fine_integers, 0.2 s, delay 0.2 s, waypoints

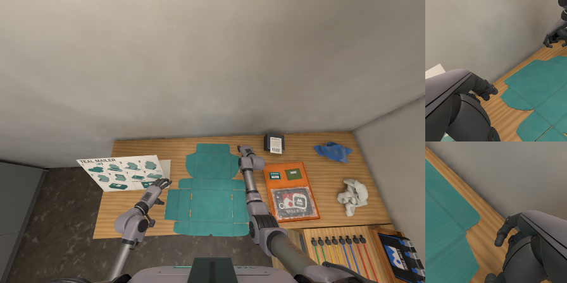R 482 -197 850, 0 0 -100, 98 21 0, 25, tips 16 18 109, 23 74 109, 5 44 73, -11 40 65, -27 37 59. L 238 254 977, 14 -26 -95, -95 24 -20, 96, tips 15 12 123, 26 -105 124, 5 -106 125, -16 -106 122, -40 -102 103. Base. Head 0 69. Camera 216 0 1793, 36 0 -93, 0 -100 0
48181,-19702,84992,-19717,-24453,-31,2531,1599,1842,10912,2338,7374,10872,500,4373,7321,-1132,4008,6548,-2703,3748,5897,23782,25430,97691,18548,-24293,4573,9600,1504,1200,12308,2592,-10547,12442,500,-10624,12529,-1612,-10634,12168,-3973,-10204,10317,0,0,0,4,12000

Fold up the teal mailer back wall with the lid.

48181,-19702,84992,-19727,-24459,-26,2807,1499,1642,10812,2359,7730,10964,500,4372,7446,-1118,3984,6573,-2694,3751,5957,17781,26428,89691,17442,-24296,3808,9600,1500,1194,12310,2592,-10540,12445,500,-10616,12531,-1612,-10633,12168,-3972,-10201,10319,0,-2,0,-13,12000
